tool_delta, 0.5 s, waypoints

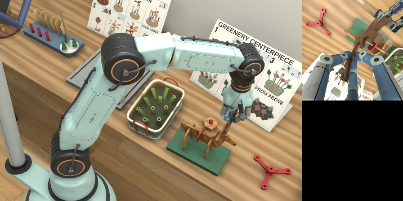R 268 910 667, 1 100 -4, -84 3 54, 2, tips 0 -11 147, 6 5 144, -6 4 144. Base. Camera 1161, 0 78 63, 100 0 0

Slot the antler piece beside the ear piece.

R497501510504500501502t500521487i494485493m506485493
